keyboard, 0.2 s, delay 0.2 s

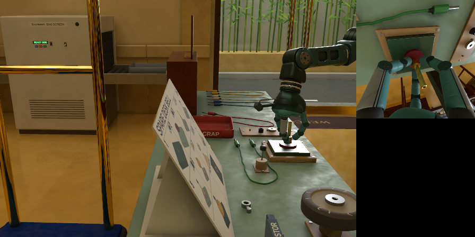R 350 381 1043, 15 96 23, 54 -27 79, 22, tips 0 -19 153, 17 10 153, -17 10 153. Base. Camera 1323, 0 29 96, 100 0 0

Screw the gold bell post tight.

> q24 z6
